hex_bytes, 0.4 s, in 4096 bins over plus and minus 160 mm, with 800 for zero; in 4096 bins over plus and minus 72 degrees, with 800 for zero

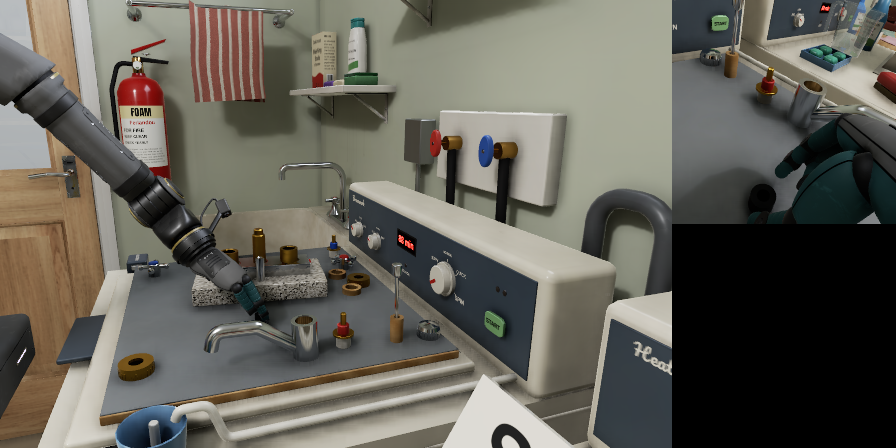R -120 300 650, 41 87 27, 55 0 -83, 21, tips 13 16 104, 13 63 106, 5 36 62. Base. Camera 335, 0 25 97, 100 0 0

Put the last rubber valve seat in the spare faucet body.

7FA7FE82A800800800BF5800800800800800800800800800800800800
